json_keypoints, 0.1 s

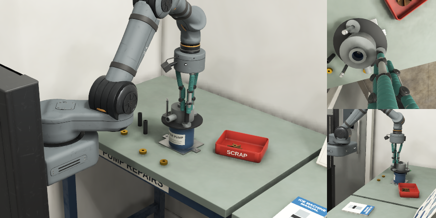R 556 -35 166, -1 0 -100, 47 -88 0, 15. Base. Camera -686 -1116 912, 66 63 -42, 70 -72 2
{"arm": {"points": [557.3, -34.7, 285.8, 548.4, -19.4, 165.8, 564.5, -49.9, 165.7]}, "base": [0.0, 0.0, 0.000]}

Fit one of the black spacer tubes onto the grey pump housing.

{"arm": {"points": [557.2, -34.8, 278.8, 549.0, -20.6, 158.8, 563.9, -48.7, 158.7]}, "base": [0.0, 0.1, 0.000]}
